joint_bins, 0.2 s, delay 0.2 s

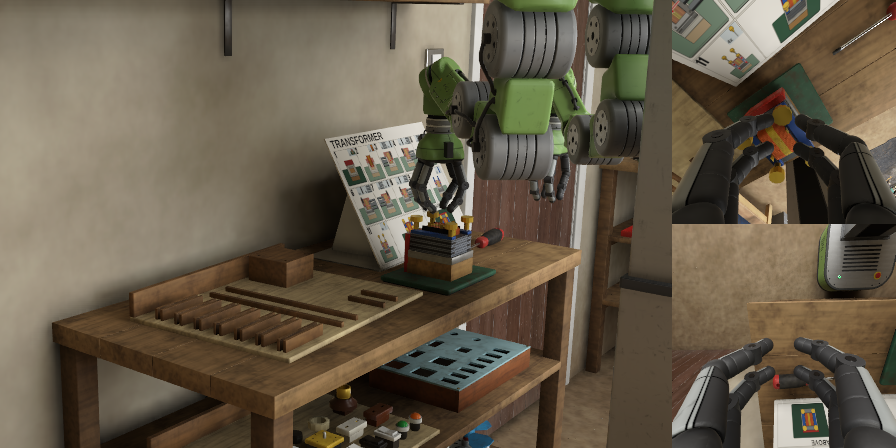R joints 51 -23 87 50 61 -149 -79, 332 -504 135, 0 0 -100, 0 100 0, 22, tips 18 -19 147, 18 19 147, -18 19 147, -18 -19 146. L joints -47 15 76 11 46 -127 147, 432 -181 147, -1 0 -100, -58 -81 1, 22, tips 18 19 147, 18 -19 147, -18 -19 146, -18 19 146. Torso joints 761. Base. Camera -513 1476 536, 57 -79 -22, -81 -59 2

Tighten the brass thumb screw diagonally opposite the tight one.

128 128 128 128 128 128 128 46 128 128 128 128 128 128 128 128 128 128 128 128 128 128 128 128 128 128 128 46 128 128 128 128 128 128 128 128 128 128 128 128 128 128 128 128
